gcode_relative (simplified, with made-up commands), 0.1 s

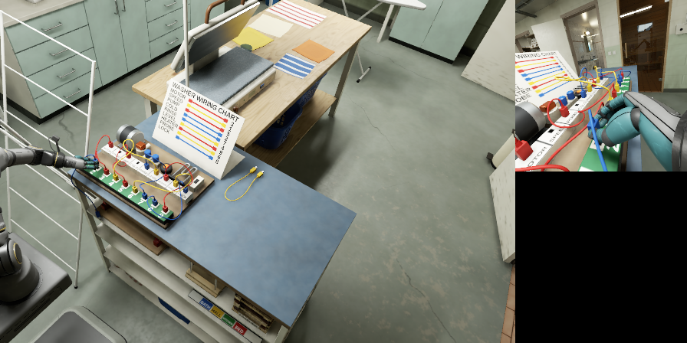R 550 180 992, 82 -5 -56, -3 -100 5, 12, tips 13 27 105, 18 52 105, 4 52 105. Base. Camera -61 -834 2156, 62 28 -73, 52 -84 12

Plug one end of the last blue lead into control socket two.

G91 G1 X-0.2 Y-0.3 Z-2.3 A0.0 B0.0 C0.0 S0.0
